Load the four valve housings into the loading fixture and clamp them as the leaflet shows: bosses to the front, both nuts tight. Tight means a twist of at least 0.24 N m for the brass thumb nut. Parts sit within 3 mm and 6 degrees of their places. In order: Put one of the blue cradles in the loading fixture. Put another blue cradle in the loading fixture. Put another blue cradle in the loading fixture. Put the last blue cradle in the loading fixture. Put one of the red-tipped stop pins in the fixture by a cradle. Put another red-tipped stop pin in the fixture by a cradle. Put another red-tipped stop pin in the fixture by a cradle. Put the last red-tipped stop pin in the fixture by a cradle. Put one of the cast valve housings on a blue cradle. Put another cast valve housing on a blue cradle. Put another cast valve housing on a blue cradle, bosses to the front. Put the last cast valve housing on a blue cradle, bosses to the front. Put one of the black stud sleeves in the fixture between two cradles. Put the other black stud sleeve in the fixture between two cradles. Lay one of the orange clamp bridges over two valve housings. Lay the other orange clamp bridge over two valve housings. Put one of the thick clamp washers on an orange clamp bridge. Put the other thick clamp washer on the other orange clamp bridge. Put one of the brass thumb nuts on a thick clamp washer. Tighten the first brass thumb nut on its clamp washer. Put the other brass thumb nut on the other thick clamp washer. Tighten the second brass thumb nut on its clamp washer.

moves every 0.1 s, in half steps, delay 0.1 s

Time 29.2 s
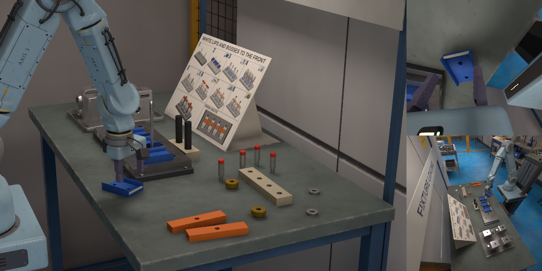C520 R450671633500600500444499417069e423548603

hold
R500514500
R500530500501498498500
R499534502
R499530502
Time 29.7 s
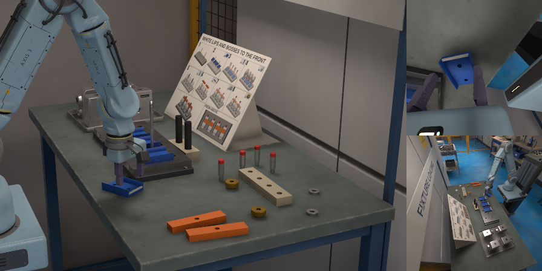C520 R450676633500600500445500417069e427550606

R502526501
R502522501
R501514503
R501506503
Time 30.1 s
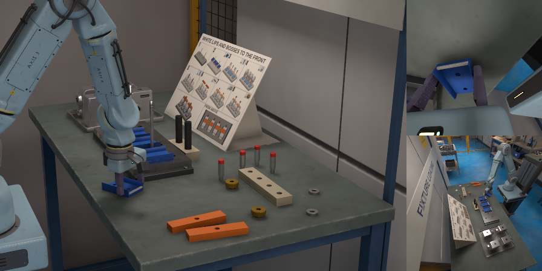C520 R450680633500600500445500417069e430553610

R502502501
hold
hold
R500500500500500500460
R500500500500500500460
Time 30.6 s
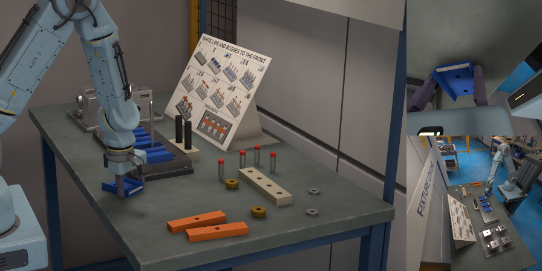C520 R450680633500600500445500417069e431553610

R500500500500500500460
R500500500500500500460
R500500500500500500490
R500500500500500500490
